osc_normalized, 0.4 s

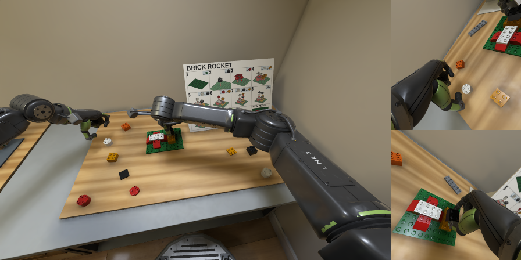R 543 96 71, 0 0 -100, 100 1 0, 16, tips 16 26 124, 16 68 125, 7 45 63, -10 43 56, -22 42 51. L 521 371 91, 0 0 -100, -94 34 0, 27, tips 16 -18 106, 16 -77 108, 6 -44 74, -10 -40 66, -22 -39 59. Base. Head -2 46. Camera 103 0 525, 69 -2 -72, -3 -100 0

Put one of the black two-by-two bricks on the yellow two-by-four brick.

[-0.014, -0.008, -0.040, -0.003, -0.023, -0.237, 0.99, 0.000, 0.000, 0.000, 0.000, 0.000, 0.000, 0.000, 0.000, 0.000, 0.000, 0.000, 0.000, 0.000, 0.000, 0.000, 0.000, 0.000, 0.000, 0.000, 0.000, 0.000, 0.43, 0.000, 0.000, 0.000, 0.000, 0.000, 0.000, 0.000, 0.000, 0.000, 0.000, 0.000, 0.000, 0.000, 0.000, 0.000, 0.000, 0.000, 0.000, 0.000, 0.000]
